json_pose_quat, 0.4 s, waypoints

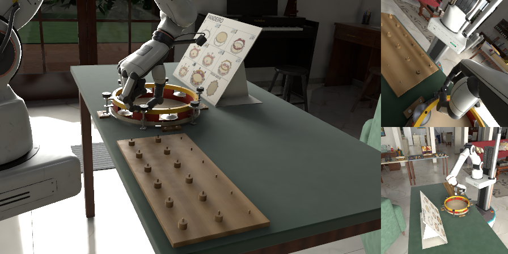R 497 166 56, -1 0 -100, -100 -4 1, 10, tips 25 44 155, 25 87 157, 9 64 89, -14 60 79, -31 60 72. Base. Camera -70 -664 426, 62 69 -38, 76 -65 6
{"arm": {"position": [0.497, 0.166, 0.056], "rotation": [0.002, 0.720, -0.694, -0.003], "gripper": 0.010, "thumb": [0.025, 0.044, 0.155], "index": [0.025, 0.087, 0.157], "middle": [0.009, 0.064, 0.089], "ring": [-0.014, 0.060, 0.079], "little": [-0.031, 0.060, 0.072]}, "base": [0.000, 0.000, 0.000]}

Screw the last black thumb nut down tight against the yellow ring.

{"arm": {"position": [0.495, 0.165, 0.055], "rotation": [0.001, 0.870, -0.493, 0.000], "gripper": 0.015, "thumb": [0.025, 0.041, 0.155], "index": [0.025, 0.091, 0.156], "ring": [-0.013, 0.061, 0.079]}}
